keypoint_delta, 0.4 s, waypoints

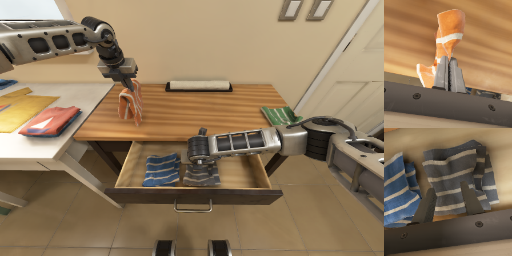R 19 503 292, 0 94 34, 100 0 0, 42. L -252 282 501, 0 96 30, 100 0 0, 3. Base. Head 0 46. Camera 1259, 0 72 70, 100 0 0

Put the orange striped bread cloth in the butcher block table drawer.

R541498508504505483495504483 L504494432496500499505500499 B500500500
